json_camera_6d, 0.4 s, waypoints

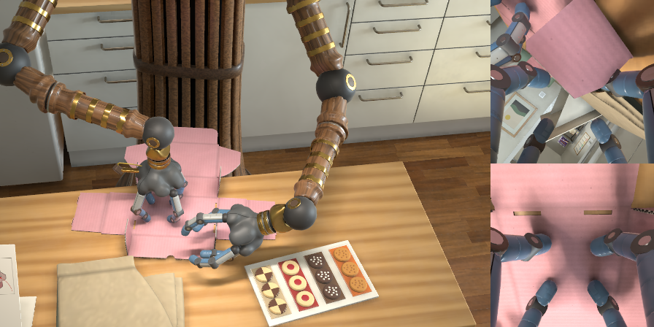R -234 124 1962, -6 71 70, 73 -45 51, 70, tips 0 -47 178, 42 0 177, 0 42 176, -43 0 177. L -122 201 1804, -90 29 32, 43 65 63, 78, tips 0 49 179, 49 0 179, 0 -48 179, -49 0 179. Base. Camera 2365, 5 -70 -71
{"right": {"position": [-0.234, 0.124, 1.962], "rotation": [-0.680, -0.542, 0.493, 0.731, -0.448, 0.515], "gripper": 0.070, "thumb": [0.000, -0.047, 0.178], "index": [0.042, 0.000, 0.177], "middle": [0.000, 0.042, 0.176], "ring": [-0.043, 0.000, 0.177]}, "left": {"position": [-0.122, 0.201, 1.804], "rotation": [0.025, -0.708, 0.706, 0.427, 0.646, 0.633], "gripper": 0.078, "thumb": [0.000, 0.049, 0.179], "index": [0.049, 0.000, 0.179], "middle": [0.000, -0.048, 0.179], "ring": [-0.049, 0.000, 0.179]}, "base": [0.000, 0.000, 0.000]}

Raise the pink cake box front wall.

{"right": {"position": [-0.233, 0.131, 1.972], "rotation": [-0.683, -0.542, 0.489, 0.729, -0.465, 0.503], "gripper": 0.077, "thumb": [0.000, -0.047, 0.179], "index": [0.047, 0.000, 0.178], "middle": [0.000, 0.048, 0.178], "ring": [-0.047, 0.000, 0.179]}, "left": {"position": [-0.124, 0.160, 1.801], "rotation": [0.027, -0.712, 0.702, 0.388, 0.655, 0.649], "gripper": 0.078, "thumb": [0.000, 0.049, 0.179], "index": [0.049, 0.000, 0.179], "middle": [0.000, -0.049, 0.179], "ring": [-0.049, 0.000, 0.179]}, "base": [0.000, 0.000, 0.000]}
